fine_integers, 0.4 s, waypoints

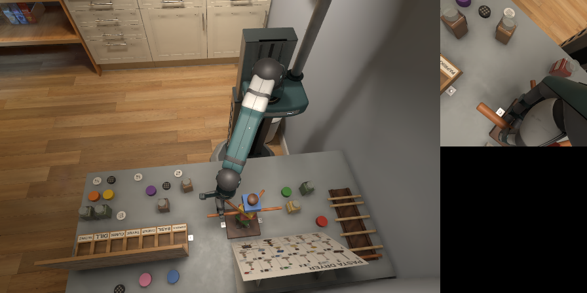R 608 -282 193, 64 -3 -77, -77 -1 -64, 7, tips 15 36 124, 21 57 125, 5 58 125. Base. Camera 849 -337 1115, -51 8 -86, 10 99 3
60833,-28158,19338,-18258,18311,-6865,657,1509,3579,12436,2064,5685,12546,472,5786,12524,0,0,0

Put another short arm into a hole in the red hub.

60787,-27774,19340,-18264,18279,-6922,0,1614,4075,12289,2073,5335,12446,481,5535,12424,56,0,2
